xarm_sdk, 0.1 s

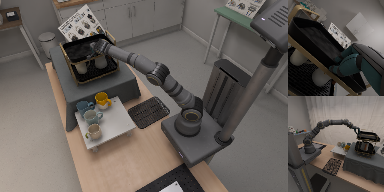R 374 -566 446, 3 -36 -93, 2 -93 36, 0, tips 13 34 104, 18 45 106, 3 45 105. Base. Camera 543 400 1095, -31 -60 -74, -88 47 -1
arm.set_servo_cartesian([374.1, -565.9, 446.1, 158.7, -1.3, 1.8])
arm.set_gripper_position(0)
arm.move_thumb(12.7, 33.6, 103.9)
arm.move_index(17.6, 44.5, 106.1)
arm.move_middle(3.3, 45.1, 105.3)
base.move(0.0, 0.0, 0.0)

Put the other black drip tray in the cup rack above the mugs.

arm.set_servo_cartesian([374.6, -565.9, 445.2, 158.5, -1.4, 1.8])
arm.set_gripper_position(13)
arm.move_thumb(12.7, 31.2, 103.9)
arm.move_index(17.6, 45.4, 105.1)
arm.move_middle(2.3, 47.0, 104.3)
